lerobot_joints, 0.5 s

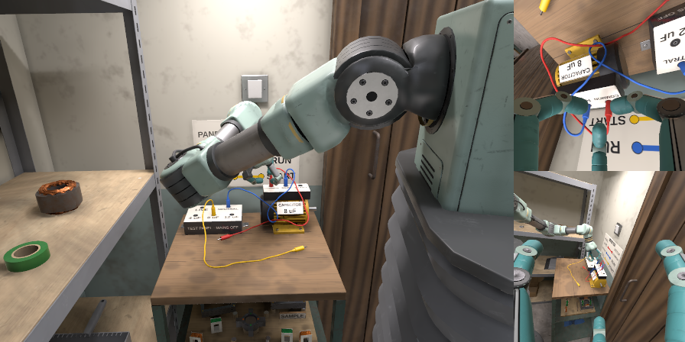R joints 44 36 -1 107 -91 99 -135, 449 -156 519, 3 100 -9, 95 -6 -29, 142, tips 0 -82 147, 71 41 147, -71 41 147. L joints 13 57 -2 102 93 -95 -28, 490 452 186, 44 -17 -88, -30 90 -32, 30, tips 0 23 133, 20 -12 133, -20 -11 133. Torso joints 493. Base. Camera -415 251 558, 91 24 -35, 25 -97 -2
{"right_j1.pos": 43.7, "right_j2.pos": 35.8, "right_j3.pos": -1.4, "right_j4.pos": 107.4, "right_j5.pos": -90.5, "right_j6.pos": 98.9, "right_j7.pos": -135.4, "right_grip.pos": 100, "right_thumb_x.pos": 0.0, "right_thumb_y.pos": -81.8, "right_thumb_z.pos": 146.7, "right_index_x.pos": 70.7, "right_index_y.pos": 40.8, "right_index_z.pos": 146.7, "right_middle_x.pos": -70.7, "right_middle_y.pos": 40.8, "right_middle_z.pos": 146.7, "left_j1.pos": 12.7, "left_j2.pos": 57.0, "left_j3.pos": -2.4, "left_j4.pos": 102.1, "left_j5.pos": 92.8, "left_j6.pos": -94.8, "left_j7.pos": -27.5, "left_grip.pos": 21, "left_thumb_x.pos": 0.0, "left_thumb_y.pos": 22.8, "left_thumb_z.pos": 132.8, "left_index_x.pos": 19.9, "left_index_y.pos": -11.6, "left_index_z.pos": 132.7, "left_middle_x.pos": -19.9, "left_middle_y.pos": -11.3, "left_middle_z.pos": 132.6, "t1.pos": 492.8, "forward.pos": 0.0, "left.pos": 0.0, "turn_left.pos": 0.0}

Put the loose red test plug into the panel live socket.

{"right_j1.pos": 43.7, "right_j2.pos": 35.8, "right_j3.pos": -1.4, "right_j4.pos": 107.4, "right_j5.pos": -90.5, "right_j6.pos": 98.9, "right_j7.pos": -135.4, "right_grip.pos": 100, "right_thumb_x.pos": 0.0, "right_thumb_y.pos": -81.8, "right_thumb_z.pos": 146.7, "right_index_x.pos": 70.7, "right_index_y.pos": 40.8, "right_index_z.pos": 146.8, "right_middle_x.pos": -70.7, "right_middle_y.pos": 40.8, "right_middle_z.pos": 146.8, "left_j1.pos": 5.7, "left_j2.pos": 57.0, "left_j3.pos": -1.5, "left_j4.pos": 106.2, "left_j5.pos": 83.7, "left_j6.pos": -93.7, "left_j7.pos": -56.0, "left_grip.pos": 21, "left_thumb_x.pos": 0.0, "left_thumb_y.pos": 23.3, "left_thumb_z.pos": 133.0, "left_index_x.pos": 19.3, "left_index_y.pos": -11.5, "left_index_z.pos": 132.6, "left_middle_x.pos": -20.1, "left_middle_y.pos": -11.3, "left_middle_z.pos": 132.5, "t1.pos": 493.0, "forward.pos": -0.1, "left.pos": -0.1, "turn_left.pos": 0.0}
